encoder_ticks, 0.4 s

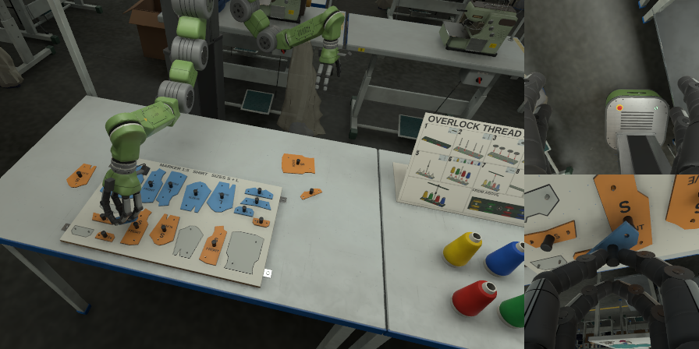R joints 69 27 25 62 138 109 69, 282 -797 80, 5 -43 -90, 100 9 1, 6, tips 18 -9 146, 18 13 146, -18 6 145, -18 -5 145. L joints 0 -22 64 85 110 159 -160, 467 194 85, 18 0 -98, 0 -100 0, 126, tips 18 74 147, 18 -74 147, -18 -74 147, -18 74 147. Torso joints 699. Base. Camera 833 -1021 826, -31 58 -75, 85 53 6
2832,2359,2335,2758,3623,3292,2837,6,18,-9,146,18,13,146,-18,6,145,-18,-5,145,2047,1798,2773,3019,3304,3860,229,126,18,74,147,18,-74,147,-18,-74,147,-18,74,147,699,0,0,2048

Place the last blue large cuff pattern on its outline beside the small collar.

2905,2550,2206,2586,3587,3185,3092,0,18,3,139,18,-6,137,-18,-11,136,-18,12,136,2048,1798,2773,3019,3304,3860,229,126,18,74,147,18,-74,147,-18,-74,147,-18,74,147,699,0,0,2048
